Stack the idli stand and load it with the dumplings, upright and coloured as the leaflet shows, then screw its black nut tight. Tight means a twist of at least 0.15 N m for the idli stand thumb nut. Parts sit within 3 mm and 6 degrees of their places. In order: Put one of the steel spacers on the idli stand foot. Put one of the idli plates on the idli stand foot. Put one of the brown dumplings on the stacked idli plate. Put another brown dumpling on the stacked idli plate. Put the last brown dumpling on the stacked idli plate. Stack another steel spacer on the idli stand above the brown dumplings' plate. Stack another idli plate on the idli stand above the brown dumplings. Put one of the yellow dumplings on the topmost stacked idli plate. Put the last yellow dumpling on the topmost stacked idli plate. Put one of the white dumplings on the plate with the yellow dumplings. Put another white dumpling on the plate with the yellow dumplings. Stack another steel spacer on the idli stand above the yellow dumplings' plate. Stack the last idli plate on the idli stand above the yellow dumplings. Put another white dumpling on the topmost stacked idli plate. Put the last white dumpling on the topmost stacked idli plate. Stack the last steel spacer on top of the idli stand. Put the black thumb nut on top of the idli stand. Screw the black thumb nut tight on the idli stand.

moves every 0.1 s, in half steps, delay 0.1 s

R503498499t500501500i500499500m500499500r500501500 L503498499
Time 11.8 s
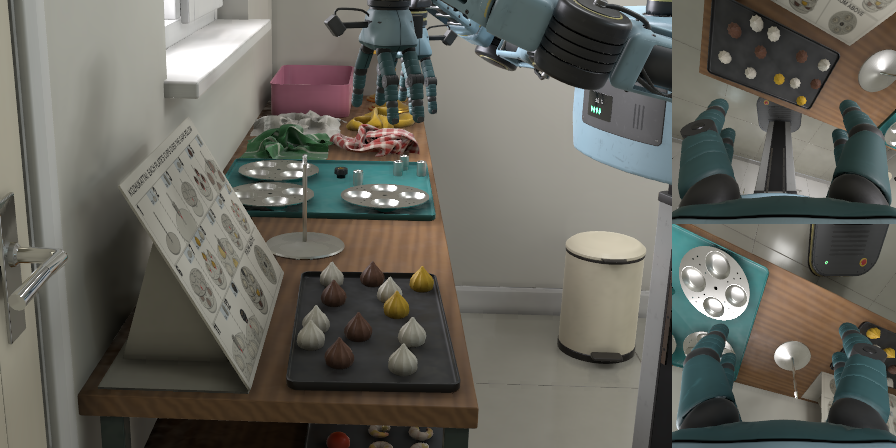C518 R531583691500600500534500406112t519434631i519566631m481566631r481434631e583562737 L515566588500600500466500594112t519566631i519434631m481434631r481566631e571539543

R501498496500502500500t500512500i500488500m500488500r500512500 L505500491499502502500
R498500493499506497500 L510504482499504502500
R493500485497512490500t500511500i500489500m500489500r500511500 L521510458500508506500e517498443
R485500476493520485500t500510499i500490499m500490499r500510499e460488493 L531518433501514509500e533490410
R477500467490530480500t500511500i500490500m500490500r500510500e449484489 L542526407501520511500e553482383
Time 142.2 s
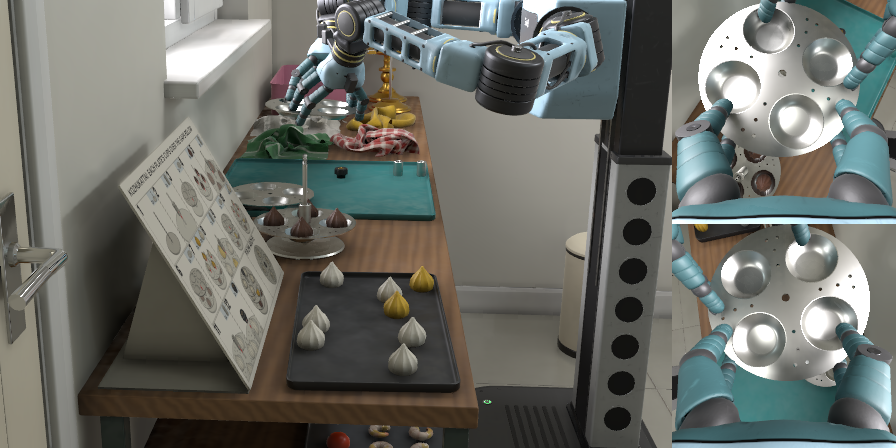C518 R492590730486582445403500525108t518438631i519562631m481562631r481438631e545554822 L495590703475582551590500544107t519562631i519438631m481439631r481562631e566563627

Rm500493502 Lm500507502
Lr500497501
hold
B500502500
Lm500507502 B500504500
B500506500
B500507500
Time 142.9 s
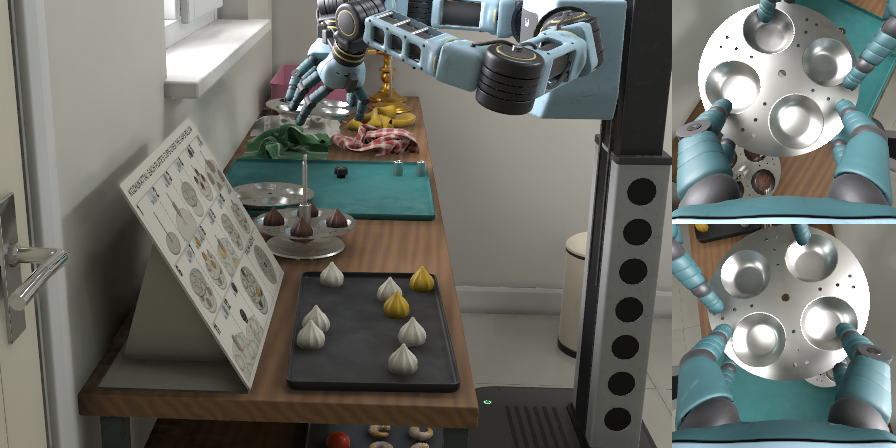C518 R492590729486582445403500525108t518438631i519562631m481562631r481438631e545554821 L495590703475582551590500544108t519562631i519438631m481439631r481562631e566563626

B500508500
B500508499
Rm500494502 Lm500506502r500498501 B500509499
Rr500503500 B500510500
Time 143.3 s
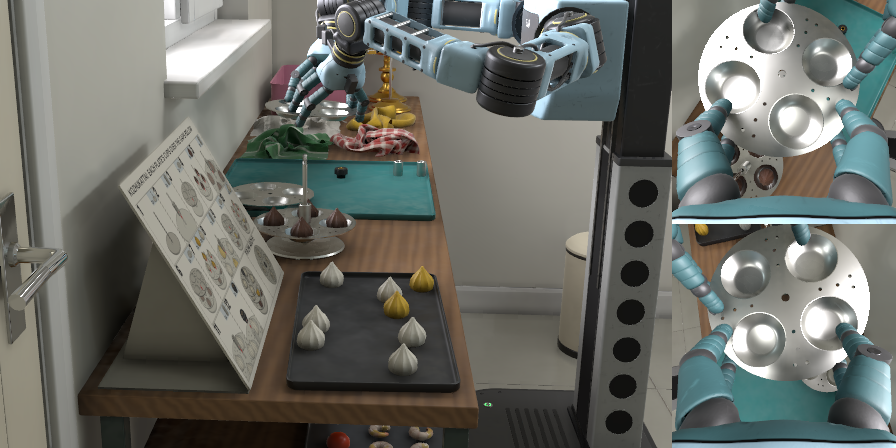C518 R492590726486582445403500525108t518438631i519562631m481562631r481438631e545554818 L495590699475582551590500544108t519562631i519438631m481439631r481562631e566563623

B500511500
B500511500
B500510500
Rr500502501 Lr500498500 B500510500
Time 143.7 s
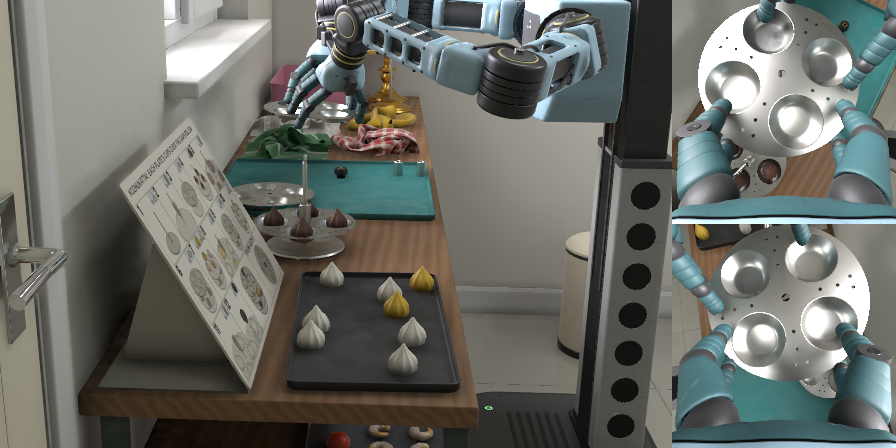C518 R492590722486582445403500525108t518438631i519562631m481562631r481438631e544554814 L494590696475582551590500544108t519562631i519438631m481438631r481562632e565563619

B500509500
B500508500
B500506500
Li500501500 B500505499
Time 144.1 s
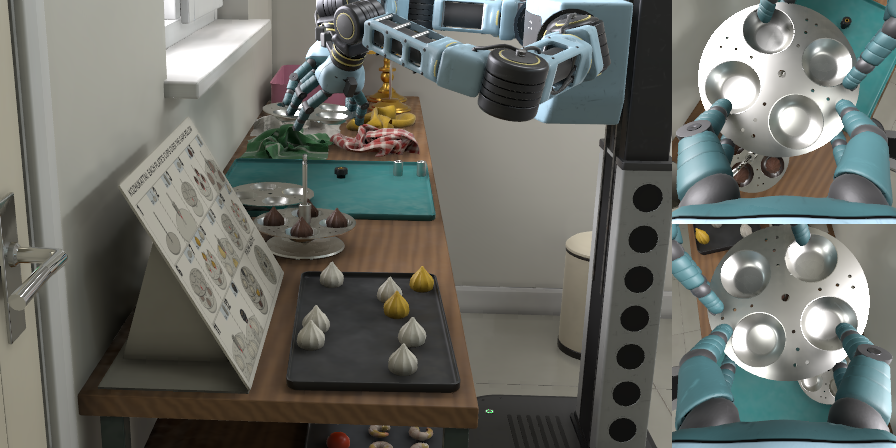C518 R491590718486582445403500525108t518438631i519562631m481562631r481438631e544554810 L494590691475582552590500544108t519562631i519438631m481438631r481562631e565563615

B500504500
Rr500502501
hold
B500501500
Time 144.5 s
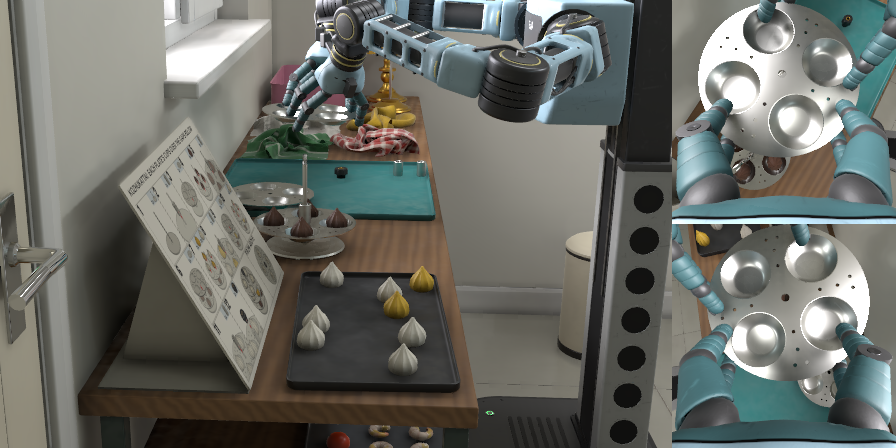C518 R491590716486582445403500525108t518438631i519562631m481562631r481438631e544554808 L494590690475582551590500544107t519562631i519438631m481438631r481562631e565563613

Rm500494501 B500503499
R503498497 Lm500507503 B500505499
Rr500503501 Li500499501 B500507500
B500508500
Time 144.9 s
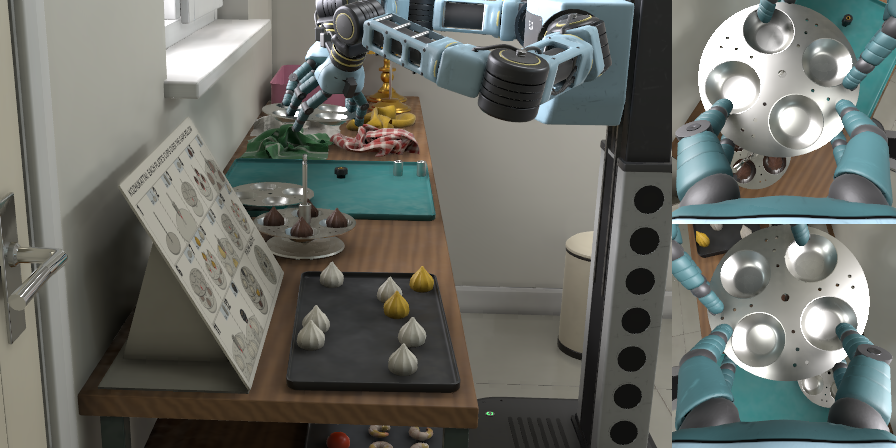C518 R491590716486582445403500525108t518438631i519562631m481561631r481438631e544554807 L494590689475582551590500543107t519562631i519438631m481438631r481562631e565563612

Lm500508502 B500509500
Rr500503502 B500509500
Rm500495502 B500510500
Li500500499 B500510500
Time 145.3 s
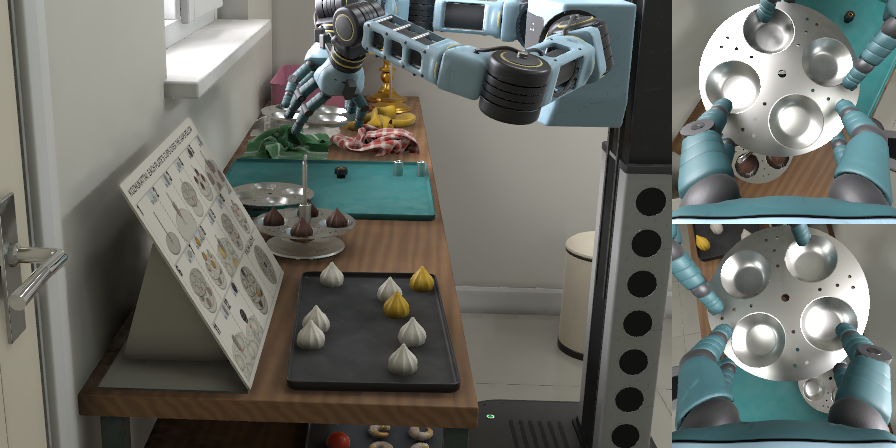C518 R491590712486582445403500525108t518438631i519562631m481561631r481438631e544554804 L494590685475582551590500544108t519562631i519438632m481438632r481562631e565563608

B500511500
Rm500495502 B500510500
Rr500504500 Li500500499 B500510499
B500509499
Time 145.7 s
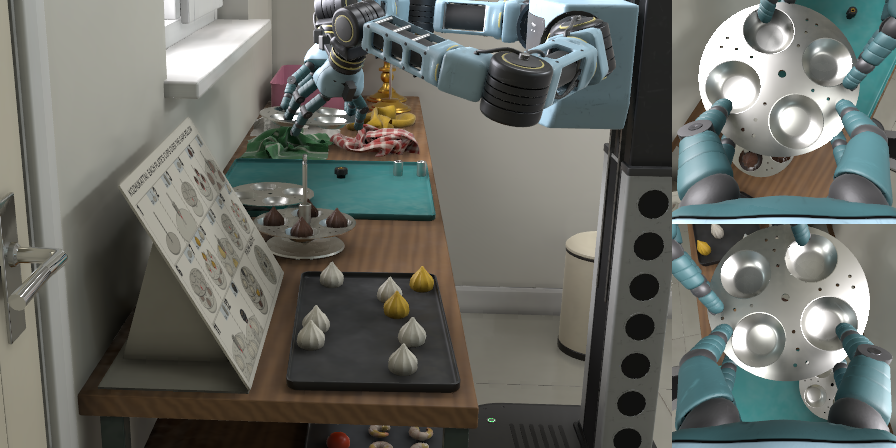C518 R491590707486582445403500525108t518438631i519562631m481562631r481438632e544554799 L493590681475582552590500544108t519562631i519438631m481438631r481562631e564563604

B500508500
B500506500
Lm500507501 B500505500
Rr500502501 B500503500
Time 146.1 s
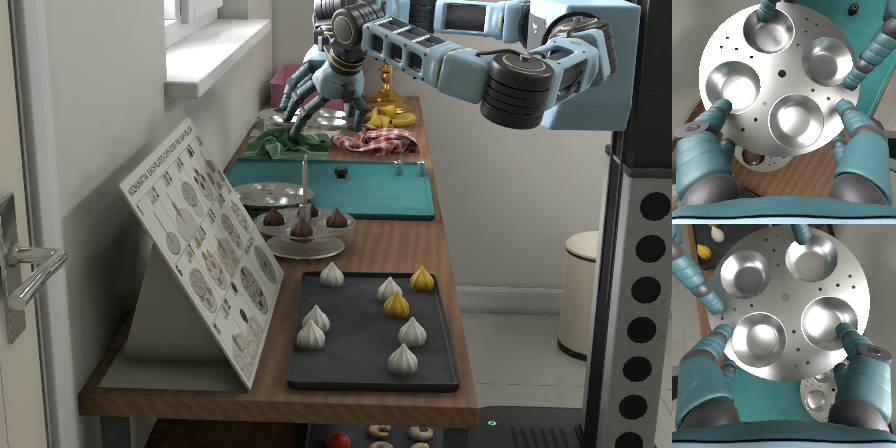C518 R491590704486582445403500525108t518438631i519562631m481563631r481439631e544554796 L493590677475582552590500543108t519562631i519438631m481438631r481562631e564563601

Rm500494502 B500502500
Li500500501r500499501
B500502500
B500503500
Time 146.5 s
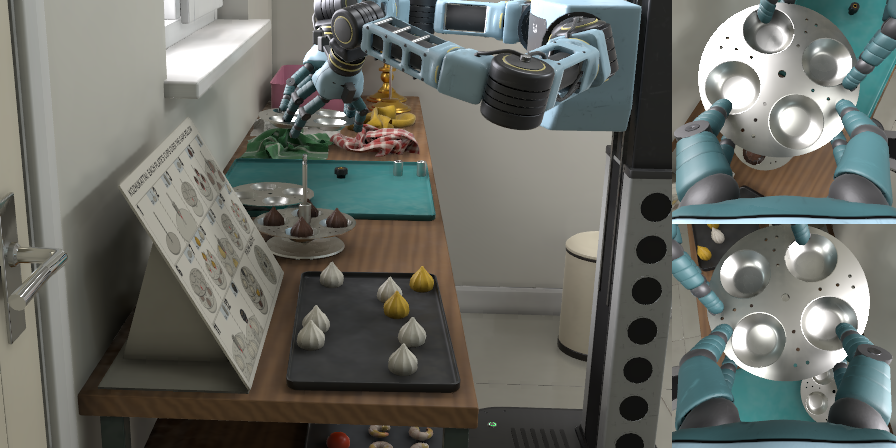C518 R491590703485582445403500525108t518438631i519562631m481562631r481438631e544554795 L493590677475582552590500543108t519562631i519438631m481439631r481562631e564563600

B500505500
Lm500506502 B500506500
B500508500
B500509500
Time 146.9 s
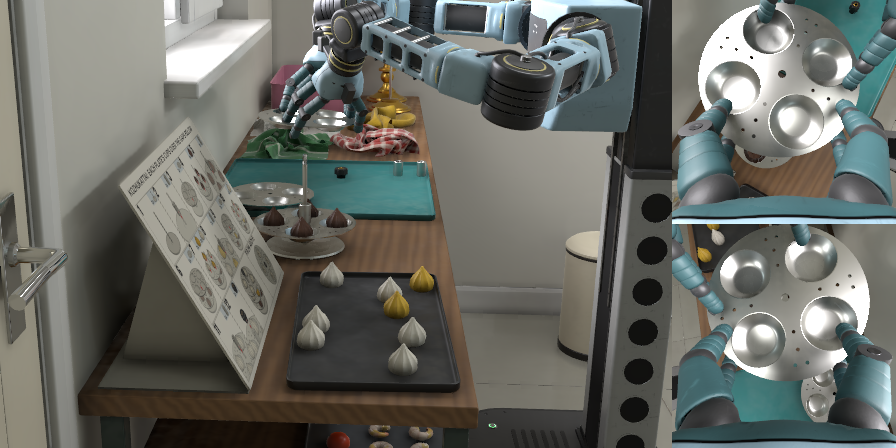C518 R490590701485582445403500525108t518438631i519562631m481562631r481438631e543554793 L493590675475582552590500543108t519562631i519438631m481439631r481563631e564563598

Lr500498500 B500509500
Rm500494501 Lm500506503 B500510500
Lr500498500 B500511499
Rr500502500 B500511499
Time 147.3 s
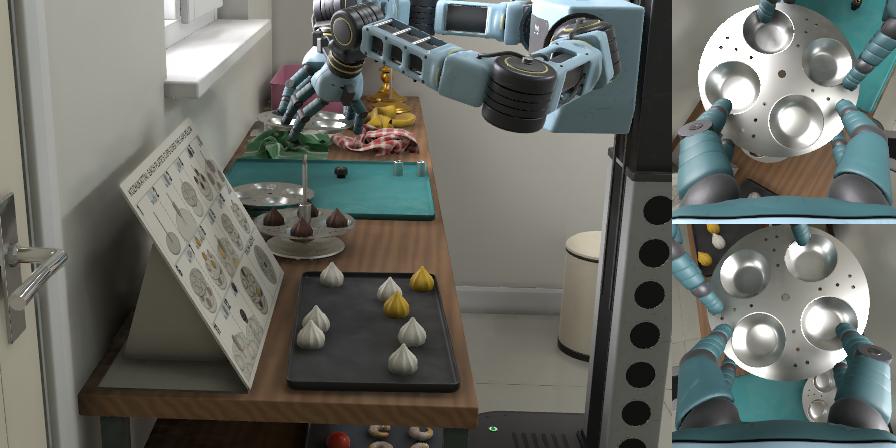C518 R490590697485582445403500525108t518438631i519562631m481562631r481438631e543554789 L493590671475582552590500543108t519562631i519438631m481438631r481562631e564563594

Li500500499 B500510500
Rm500494502 B500509500
B500509500
Lm500508502 B500508500
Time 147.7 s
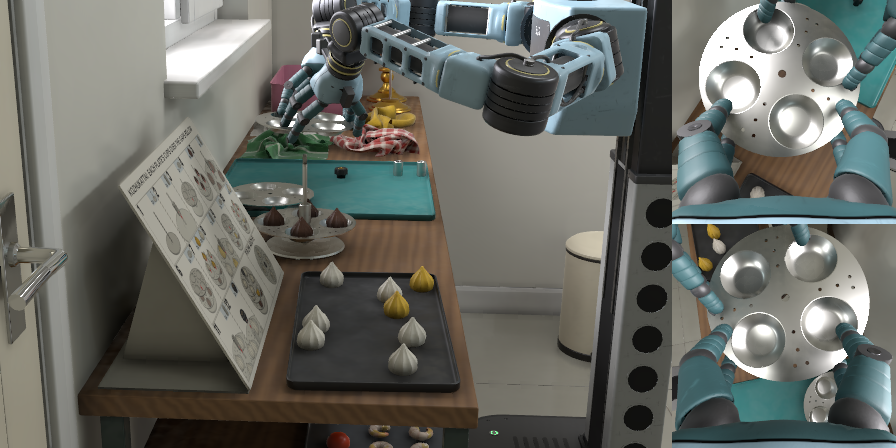C518 R490590693485582445403500526108t518438631i519562631m481562631r481438631e543554785 L493590666475582552590500543108t519562631i519438631m481437631r481562631e563563590

B500507500
Rm500495502 B500506500
Rr500503501 B500504500
B500502500
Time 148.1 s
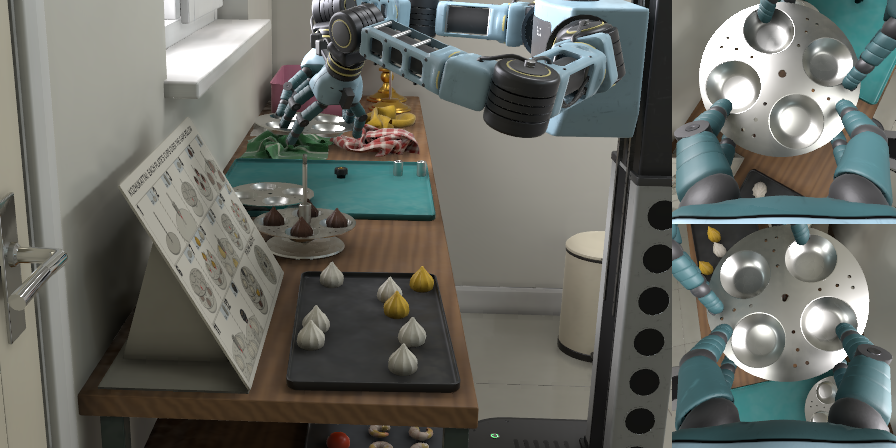C518 R490590690485582445403500526108t518438631i519562631m481562631r481438631e543554782 L492590663475582552590500543108t519562631i519438631m481438632r481562631e563563587

Lm500507501
Rm500494502 B500502500
Lr500498501 B500504500
Rr500502502 Li500500501 B500506499
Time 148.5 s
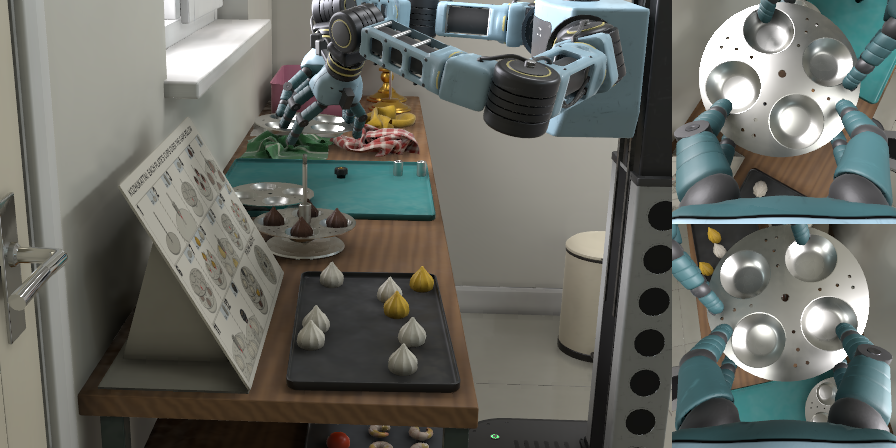C518 R490590689485582445403500526108t518438631i519562631m481562631r481438631e543554781 L492590663475582551590500543108t519562631i519438631m481438631r481562631e563563586

Lm500506502 B500507499
B500508500
Rr500503501 B500509500
B500510500
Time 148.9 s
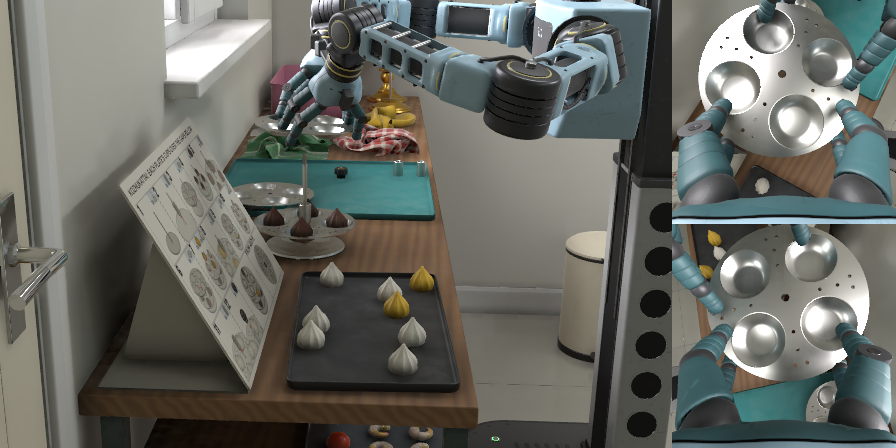C518 R489590687485582445403500526108t518438631i519562631m481562631r481437632e543554779 L492590660475582552590500543108t519562631i519438631m481438631r481562631e563563583

B500510500
B500510500
B500509500
Rr500503500 B500507500
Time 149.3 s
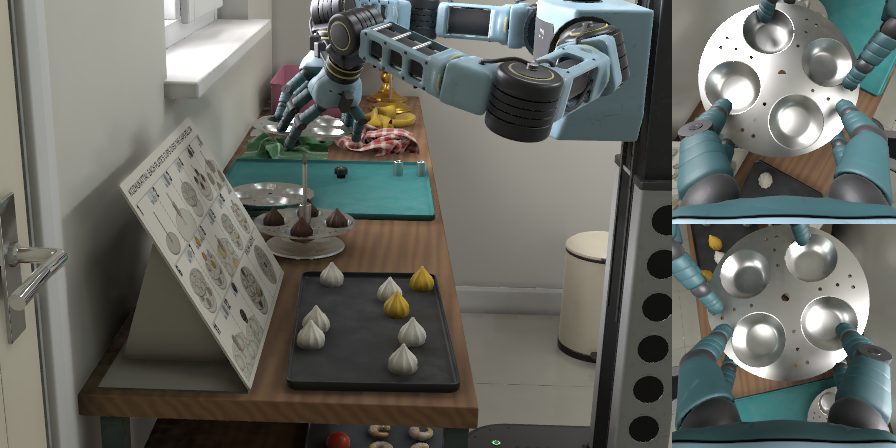C518 R489590682485582445403500526108t518438631i519562631m481562631r481438632e543554774 L492590656475582552590500543108t519562631i519438631m481438631r481562631e562563579

B500505500
B500503500
hold
Li500500499
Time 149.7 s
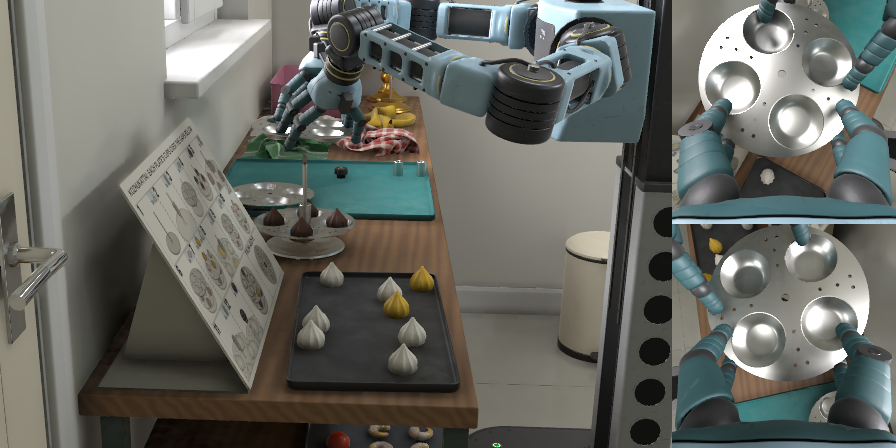C518 R489590680485582445403500526108t518438631i519562631m481562631r481438631e542554772 L492590654475582552590500543108t519562631i519438631m481438631r481562631e562563577

Rm500494501
Rr500502501 Lr500498500
hold
hold
R503508499 L502510505
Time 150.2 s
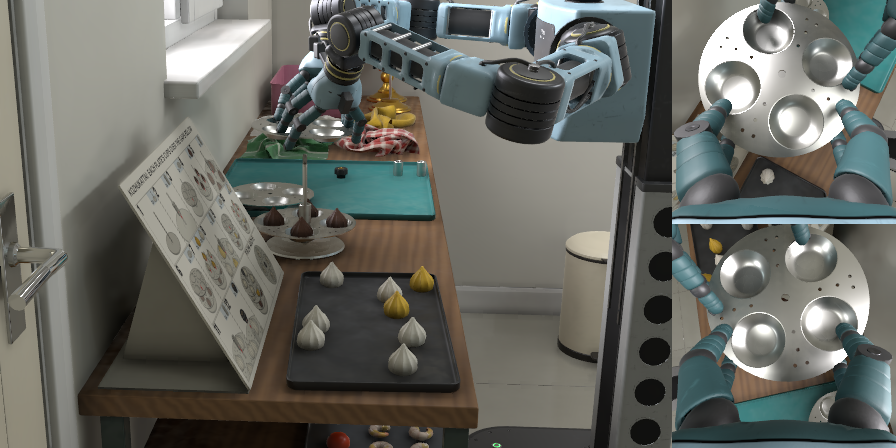C518 R489590680485582445403500526108t518438631i519562631m481561631r481438631e542554772 L492590654475582552590500543108t519562631i519438631m481438631r481562631e562563577

R504520499m500495502 L502522505
R504532501 L502534507i500501501r500499501
R502538501 L502540507
R502540501 L504542508m500506503
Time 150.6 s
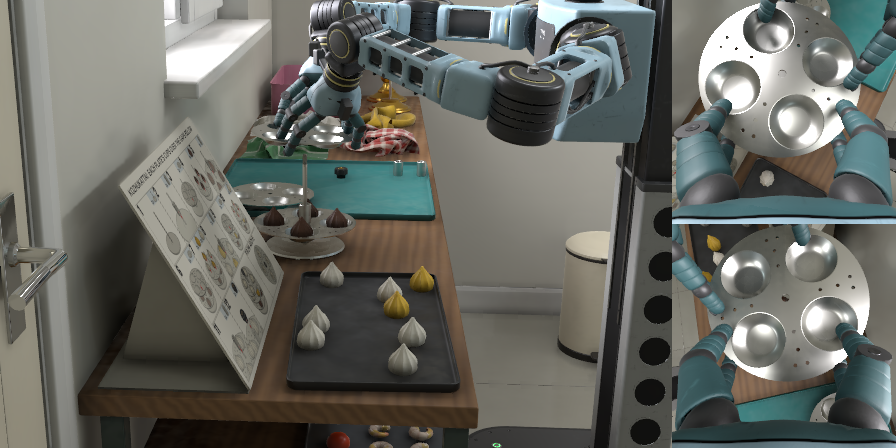C518 R489594680485582445403500526108t518438631i519562631m481562631r481438631e542555772 L492594654475582552590500543108t519562631i519438631m481438631r481562631e562563577

R502540501 L504540508
R503528499 L504530506
R504516499 Lm500507502
Li500499500
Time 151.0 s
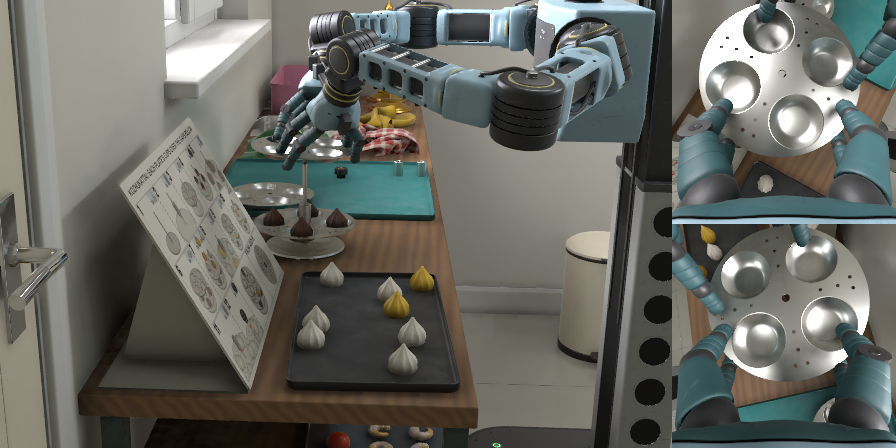C518 R489599680485582445403500526108t518438631i519562631m481562631r481438631e543558773 L491599654475582552590500543107t519562631i519439631m481437632r481562631e563565576

hold
Lm500507502
R503498499
Lm500507501r500498500
hold
Rr500502500 Li500500499
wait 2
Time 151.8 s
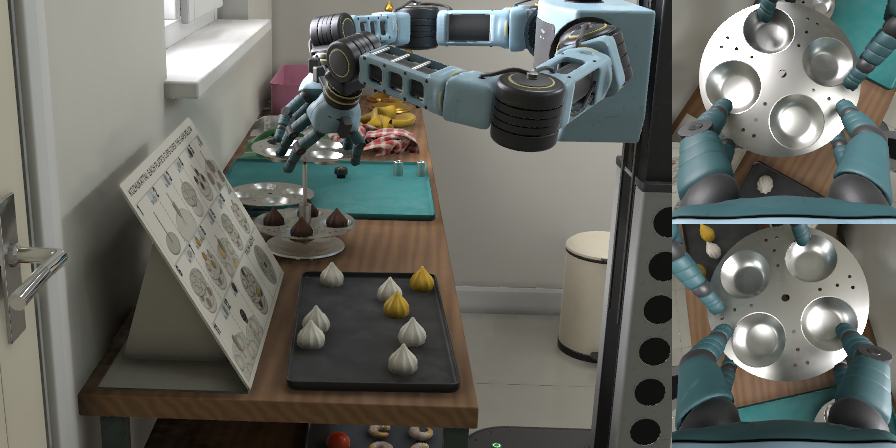C518 R489600680485582445403500526108t518438631i519562631m481562631r481438631e543558773 L491600654475582552590500543108t519562631i519438631m481439631r481562631e563565576

R503502497 L504502506r500498501
R505506498 L505508504i500499500m500505502
R505510498r500502501 L505512504
R505512498 L505514504
R505514498 L504514506
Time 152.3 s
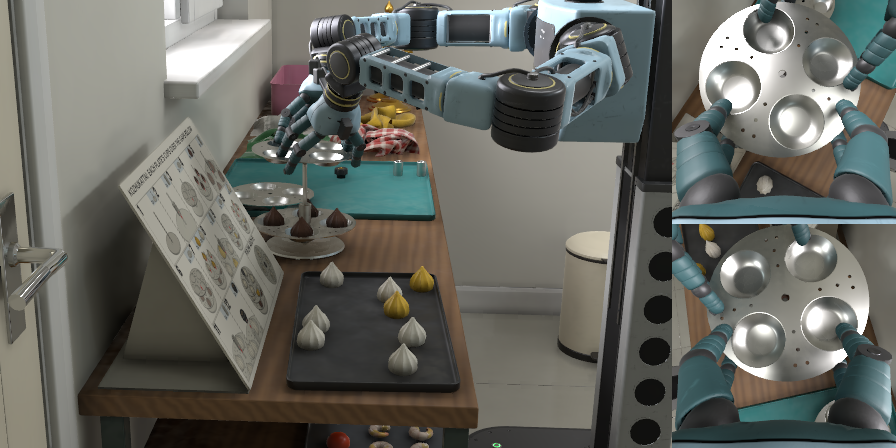C518 R489601680485582445403500526108t518438631i519562631m481562631r481438631e543559773 L492601654475582552590500543108t519562631i519438631m481438631r481562631e563566576

R503514497 L504514506
L504510506
R503504499
hold
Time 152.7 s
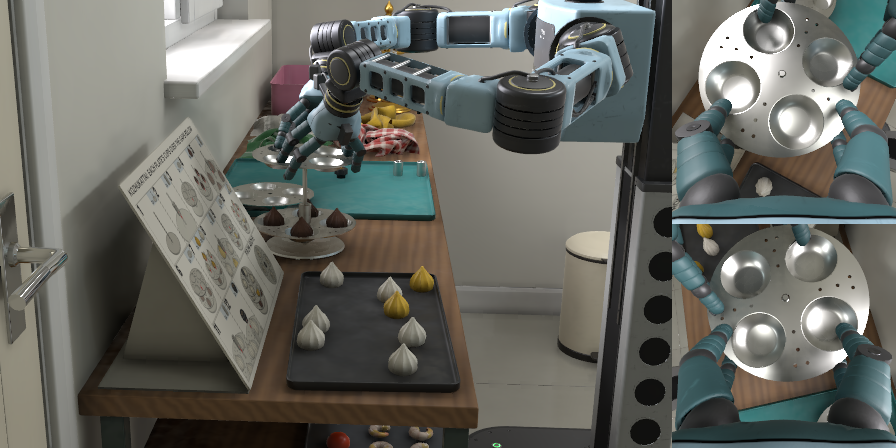C518 R489603680485582445403500526108t518438631i519562631m481562631r481438631e543560773 L492603654475582552590500543108t519562631i519438631m481438631r481562631e564566576

Lr500498501
Li500500501
hold
Rr500502501
Li500501500
Lr500498500
Rr500502501
R504500499 L502500505
R504506499 L502508505m500507502
R504516499 L502518505
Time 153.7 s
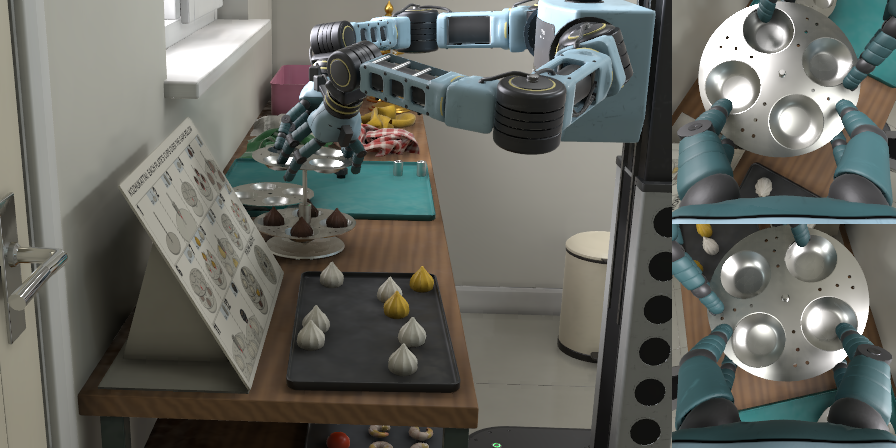C518 R489604680485582445403500526108t518438631i519562631m481562631r481438631e543560773 L492604654475582552590500543108t519562631i519438631m481438631r481562631e564566576

R503536497500500500500 L504536506
R503552497 L502552505
R505566498e500524494 L502566505500504500500
R505568498500502500500 L502568505
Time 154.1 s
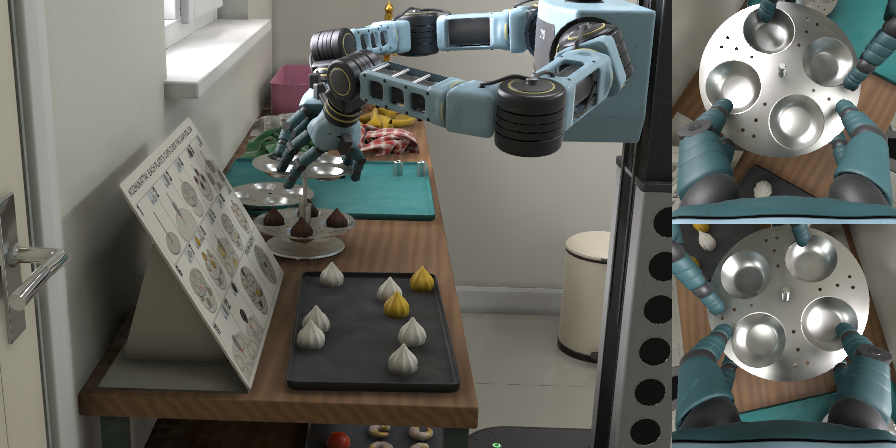C518 R489608680485582445403500526108t518438631i519562631m481562631r481438631e543562772 L492608654475582552590500543108t519562631i519438631m481438631r481562631e564568576

R505558498m500494502 L502560505
R504544499t500498500i500502500m500496502r500499500 L504546506t500502500i500498500m500504502r500500501
R506532500 L505534504i500497500r500501501
R506524502t500496500i500504500m500498502r500497500 L506524500499502502500t500504500i500495499m500501502r500503501
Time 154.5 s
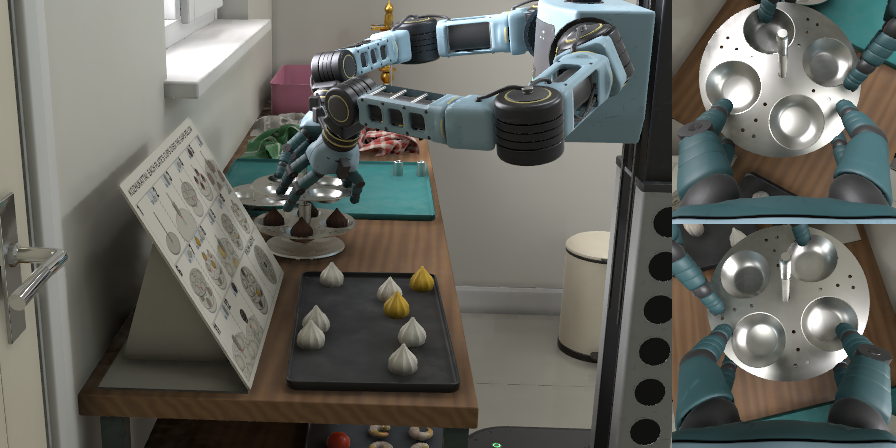C518 R489618680485582445404500527108t518438631i519562631m481563631r481438631e543566772 L491618654476582552591500542108t519562631i519438631m481438631r481562631e564571577

R505518504m500499502r500497500 L507518498i500495499r500503501
R504514506m500499502 L505514498i500495499m500501502
R504510506 L505510498r500501500
R502508505m500499501 L504508499m500502501
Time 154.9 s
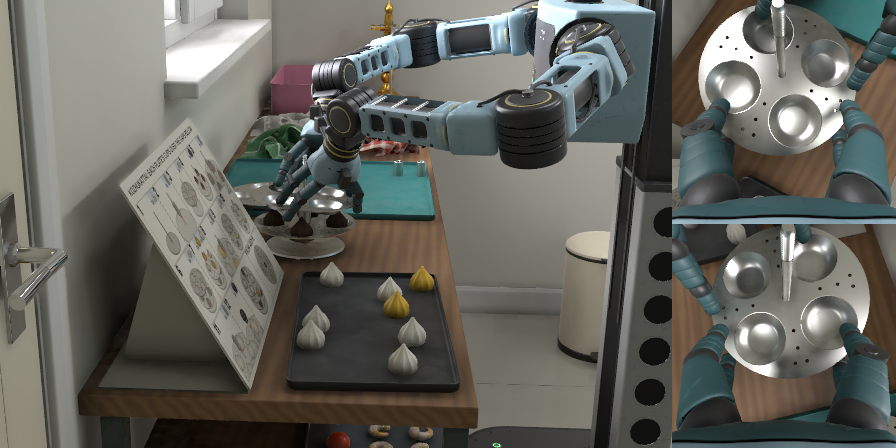C518 R490621681485582445404500527112t518434631i519566631m481564632r481434631e543567772 L492621653476582552591501541112t519566631i519435631m481435632r481566632e565572576

R503506503 L504508501i500495498r500500499
R503506503m500500499 L502508501500500500500
R504506501 L502506501
R503506503m500500499 L503506499i500495498
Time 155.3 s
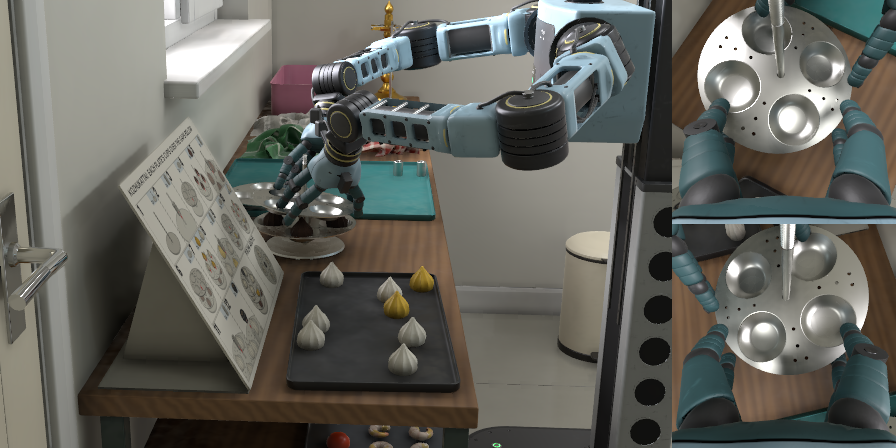C518 R490623681485582445404500527112t518434631i519566631m481564632r481434631e544568773 L492623653476582552591501541112t519567631i519435632m481434632r481566631e565572576

R504504508m500501500 L506504496m500502500
R506500513m500501500 L508500490i500495498
R508494520 L510494484i500499500
R511484525 L512484479i500502501m500498499
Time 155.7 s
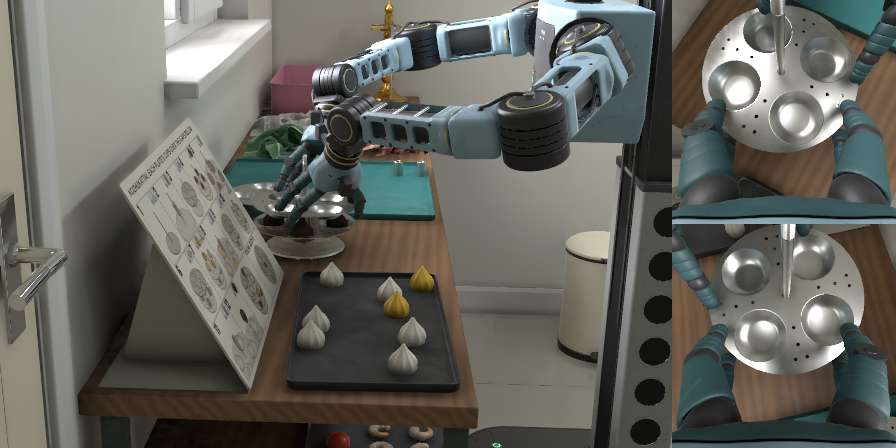C518 R490624682485582445404500527112t518434631i519566631m481565632r481434631e544569773 L493624652476582552591500541112t519567631i519431630m481436632r481566631e566572576

R510466527 L512466477i500503501
R510450527 L513450479i500503501
R506456519 L509454486
R504470512 Li500501500m500499500
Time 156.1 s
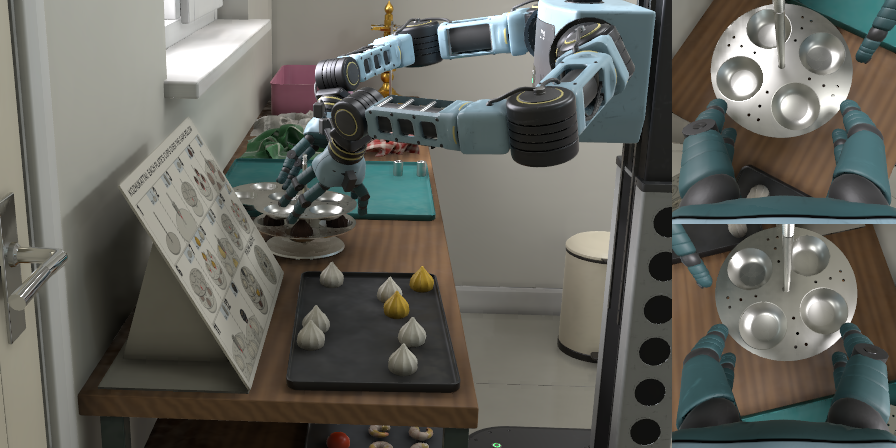C518 R491620685485582445404500527112t518434631i519566631m481566632r481434631e545567777 L494620649476582552591501541112t519567631i519433631m481435631r481566631e569570574

hold
hold
hold
L504498501
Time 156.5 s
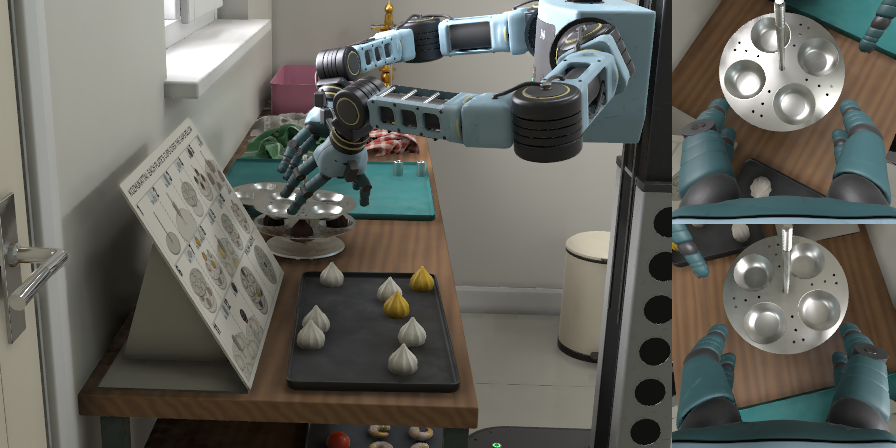C518 R491616687485582445404500527112t518434631i519566631m481566632r481434631e545566778 L494616648476582552591501541112t519567631i519434631m481434631r481566631e569569573

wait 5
R503500503
L503498503
hold
hold
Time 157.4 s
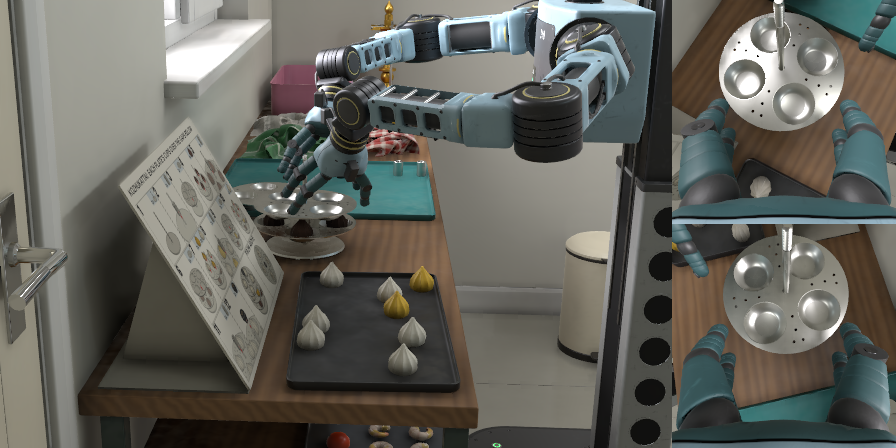C518 R492616687485582445404500527112t518434631i519566631m481566632r481434631e545566779 L495616648476582552591501541112t519567631i519434631m481434631r481566631e569569573

L501498503
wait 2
R502488507 L505488498
R506476515 L508478490t500494500i500506500m500506500r500494500
R511458535500504500500 L513468473496500499500t500488500i500512500m500512500r500488500
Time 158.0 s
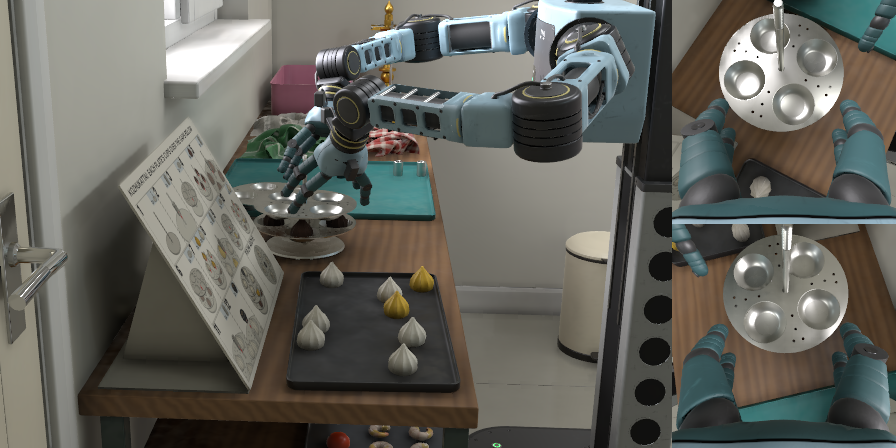C518 R492616687485582445404500527112t518434631i519566631m481566632r481434631e546566779 L495616648476582552591501541112t519566631i519434631m481434631r481566631e569568573

R518448559503510499500e522466548 L522468455491500495500t500489500r500488500
R525446587506518496500 L532482431484498492500t500489500i500511500m500510500r500489500
R530450610508526494500 L542500409476498490500t500489500i500511500m500510500r500489500
R533454625509530492500 L548516392469498485500t500489500i500511500m500511500r500489500
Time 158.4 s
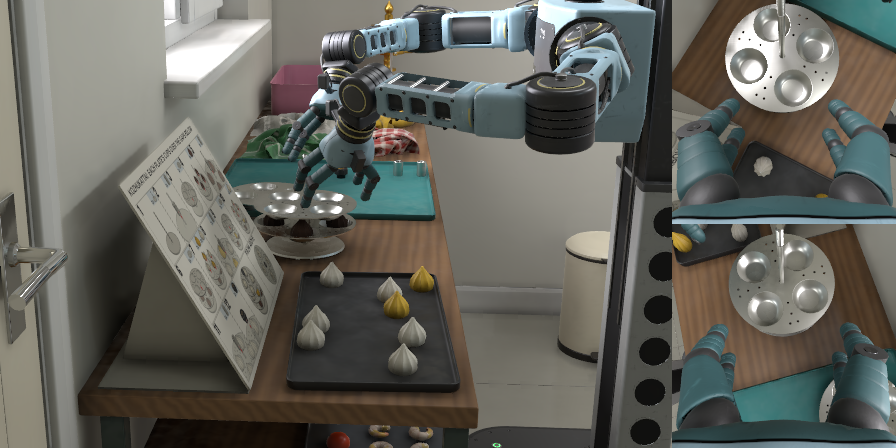C518 R494608696482583447405500533112t518434631i519566631m481566632r481434631e548561785 L498612640477585548591501542089t519553631i519447631m481447632r481553631e573565571

R535456632509532492500 L551524380465498484500t500489500i500511500m500510500r500489500
R536456635510534491500 L553528376464498481500t500489500i500511500m500510500r500489500
R536456637510534491500e577472571 L553528374464498481500t500489500i500511500m500510500r500489500
R536456637510534491500e581472566 L554530373464498481500t500489500i500511500m500511500r500489500
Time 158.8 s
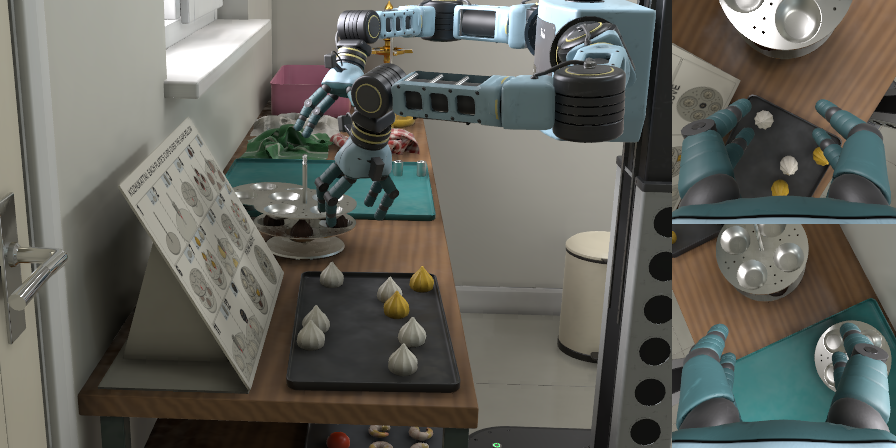C518 R498601716477586455413502548112t518434631i519566631m481566632r481434631e559557799 L506616622484593533590500543063t519539631i519460632m481458632r481540631e581561568

R536458637511532491500 L554530373463498483500t500488500i500512500m500511500r500488500
R535458634511534491500 L553534374463498483500t500495500i500511500m500512500r500489500
R535456634511534491500 L552538378465498484500t500494500i500505500m500506500r500495500
R535456634510534491500 L546548389469498485500i500504499m500506499r500496499
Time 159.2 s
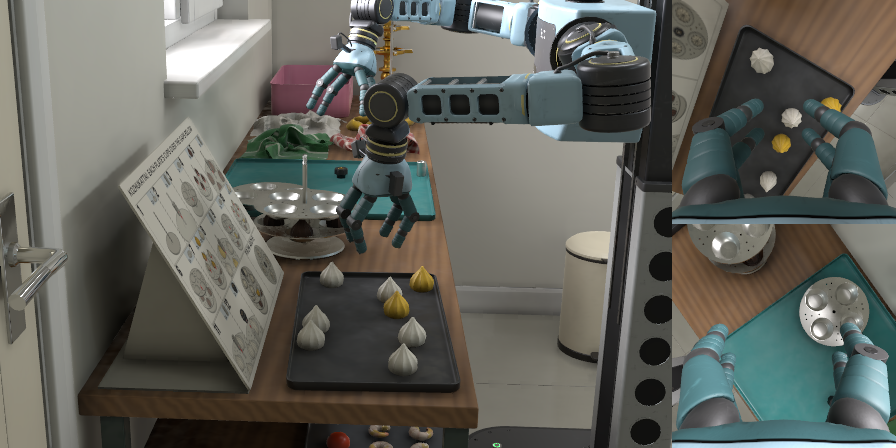C518 R503595737473589464423502563112t518434631i519566631m481566632r481434631e571553809 L514621602492599515590500544039t519528632i519472632m481470632r481528631e588558566

R536458637510534491500 L540554406473498487500t500495499i500505499m500505499r500495499
R536462637510534491500 L530552432480498491500t500499500i500502500m500503500r500498500
R535468632511532491500 L518544460i500501500
R532482623511530493500 L511530480492500497500t500501500
